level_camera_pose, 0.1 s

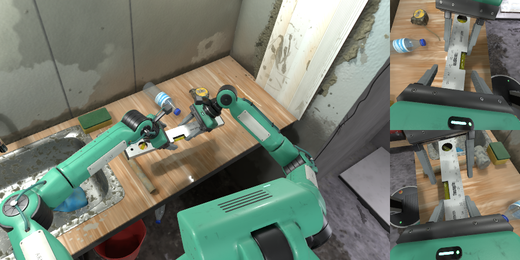R 56 900 703, -64 73 -23, -48 -15 86, 50. L -4 891 667, 47 79 40, 48 16 -86, 85. Camera 1925, 8 78 62, 99 -10 0
R514725426436573477452485586050 L499723417547579540548516414085

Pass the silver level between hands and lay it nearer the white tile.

R514725426435573477452484586040 L499722416547579541548516414085
